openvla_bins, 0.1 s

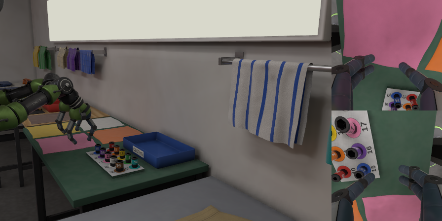R -355 120 1303, 0 98 21, -86 11 -50, 45, tips 0 -32 145, 12 31 147, -12 31 146. L -453 87 1461, 0 98 21, 80 -12 59, 46, tips 0 32 146, 12 -31 147, -12 -31 147. Base. Camera 487, 0 -98 -21

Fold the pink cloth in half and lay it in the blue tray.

128 128 128 128 128 128 93 128 128 128 128 128 128 128 128 128 128 128 128 128 128 128 94 128 128 128 128 128 128 128 128 128 128 150 128
